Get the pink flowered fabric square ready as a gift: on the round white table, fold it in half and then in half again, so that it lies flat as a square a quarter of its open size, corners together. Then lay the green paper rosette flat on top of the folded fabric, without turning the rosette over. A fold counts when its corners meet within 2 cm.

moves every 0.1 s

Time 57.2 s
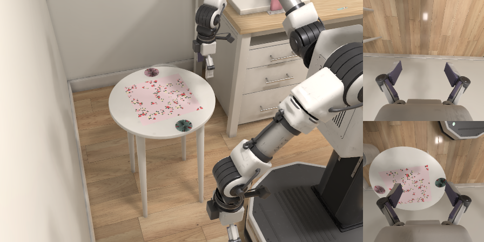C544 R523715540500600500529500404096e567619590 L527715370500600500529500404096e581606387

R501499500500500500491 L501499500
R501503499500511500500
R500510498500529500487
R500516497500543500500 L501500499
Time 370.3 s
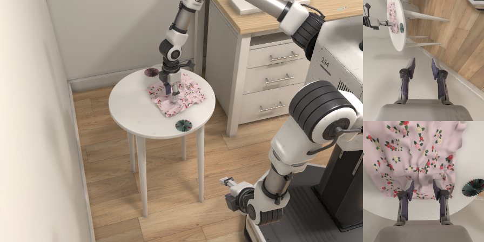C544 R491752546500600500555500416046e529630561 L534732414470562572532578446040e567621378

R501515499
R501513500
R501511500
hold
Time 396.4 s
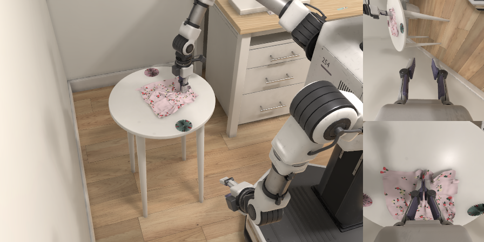C544 R503757562500600500555500416002e541638585 L535732414470562572531578446040e567621378

R502503500500500500505
hold
hold
R501503501500500500497
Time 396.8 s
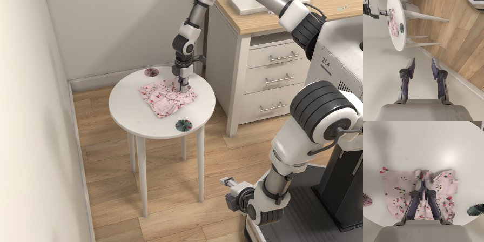C544 R503757562500600500555500416003e541638585 L535732414470562572531578446040e567621378

hold
R502503500500500500505
hold
hold
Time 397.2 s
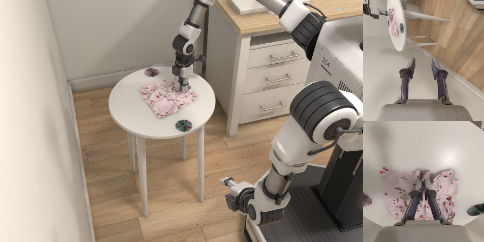C544 R503757562500600500555500416003e541638585 L535732414470562572531578446040e567621378

R501503501500501500497
hold
R501503500500500500500
R502503500500500500505
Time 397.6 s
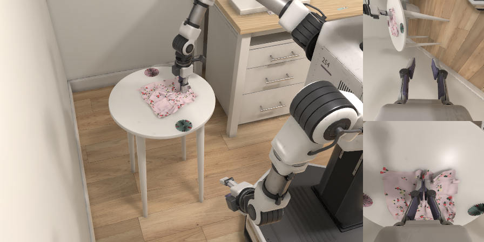C544 R503757562500600500554500416002e541638585 L535732414470562572531578446040e567621378

hold
hold
R502499500500500500511
R502495500500500500512
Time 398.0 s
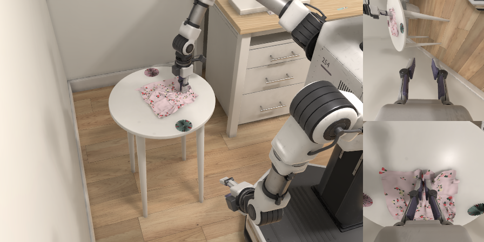C544 R503757562500600500554500416014e542638585 L534732414470562572532578446040e567621378

R501491500
R501485500500500500503
R499480498
R495478495500500500504
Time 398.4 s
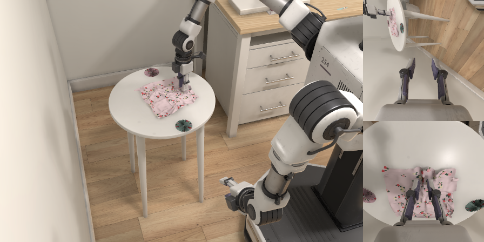C544 R502752562500600500554500416018e545636588 L534732414470562572531578446040e567621377

R485478489
R475479484500500500504
R467484478
R462489475
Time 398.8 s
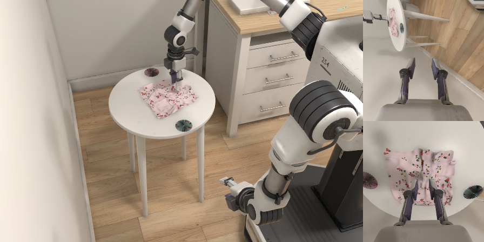C544 R493745557500600500554500416026e539629577 L534732414470562572532578446040e567621377

R459494473
R458498472500500501504
R460502474
R465504477
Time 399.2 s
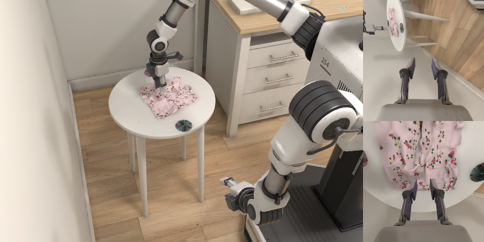C544 R479744548501600501554500416030e527629555 L534732414470563572532578446040e567621378

R478503485
hold
hold
R502498501
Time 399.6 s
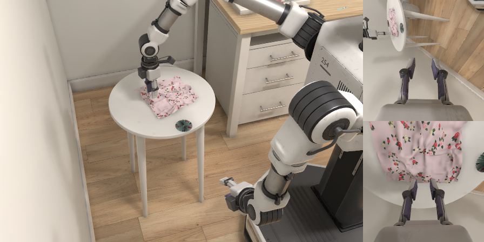C544 R471745542500600501554500416030e524632549 L534732414470562572532578446040e567621378

hold
hold
R502506502
R503513504
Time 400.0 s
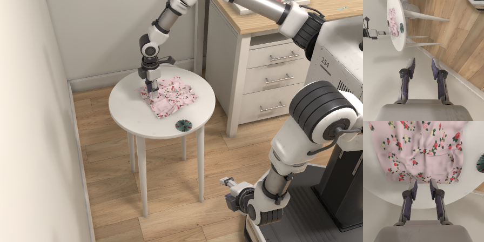C544 R471746543500600500554500416030e524632549 L534732414470562572532578446040e567621378

R503518505
R503518503
R502517501
R502516500
